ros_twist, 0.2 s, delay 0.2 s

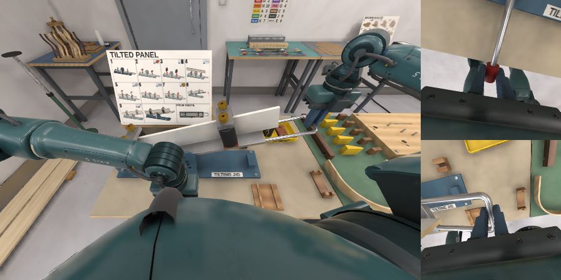R 348 -417 246, 0 0 -100, -24 -97 0, 12. L 273 25 111, 1 0 -100, -26 -97 0, 21. Base. Head -15 49. Camera 106 -21 549, 64 -17 -75, -26 -97 0

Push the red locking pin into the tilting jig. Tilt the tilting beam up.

right_twist: {linear: {x: 0.000, y: 0.000, z: 0.000}, angular: {x: 0.00, y: 0.00, z: 0.00}}
right_gripper: {position: 0.000}
left_twist: {linear: {x: 0.133, y: -0.036, z: 0.001}, angular: {x: 0.00, y: 0.00, z: 0.00}}
left_gripper: {position: 0.009}
cmd_vel: {linear: {x: 0.000, y: 0.000}, angular: {z: 0.00}}
head: {pan: 0.00, tilt: 0.00}
